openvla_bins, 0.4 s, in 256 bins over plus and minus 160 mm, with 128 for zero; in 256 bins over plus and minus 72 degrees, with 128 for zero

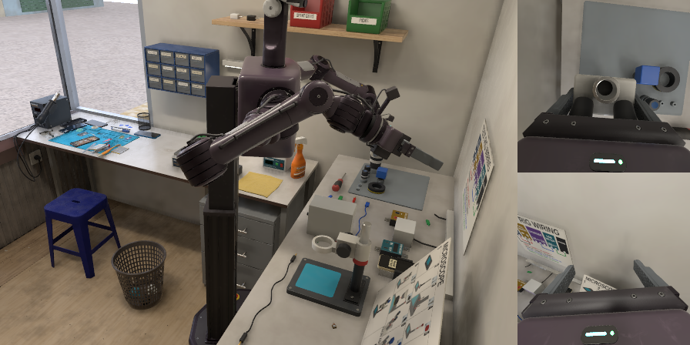R 373 -34 909, 89 45 12, 0 28 -96, 110. L 573 -109 1950, 27 91 31, -44 40 -81, 98. Base. Camera 904, 3 -89 -46

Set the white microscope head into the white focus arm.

127 128 128 128 128 128 255 112 98 76 129 124 127 204 128 128 128
